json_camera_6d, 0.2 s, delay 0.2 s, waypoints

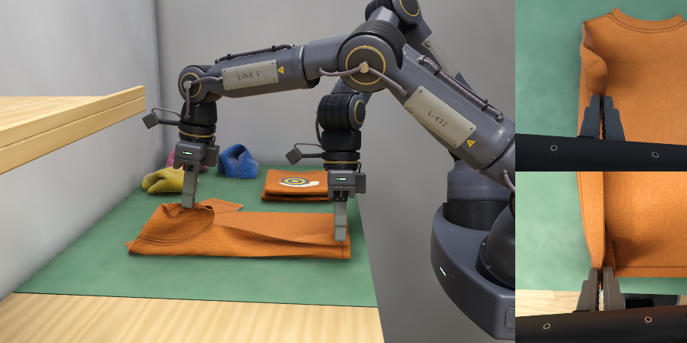R 152 115 1004, 0 100 7, 13 -7 99, 5. L -133 55 1039, -15 95 27, 12 -25 96, 3. Base. Camera 1192, -2 -97 -25
{"right": {"position": [0.152, 0.115, 1.004], "rotation": [-0.992, -0.008, 0.126, 0.126, -0.069, 0.990], "gripper": 0.005}, "left": {"position": [-0.133, 0.055, 1.039], "rotation": [-0.982, -0.173, 0.079, 0.122, -0.253, 0.960], "gripper": 0.003}, "base": [0.000, 0.000, 0.000]}

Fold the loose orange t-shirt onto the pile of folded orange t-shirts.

{"right": {"position": [0.153, 0.116, 1.015], "rotation": [-0.992, -0.010, 0.124, 0.124, 0.026, 0.992], "gripper": 0.006}, "left": {"position": [-0.127, 0.061, 1.079], "rotation": [-0.980, -0.181, 0.080, 0.124, -0.249, 0.961], "gripper": 0.001}, "base": [0.000, -0.001, -0.001]}
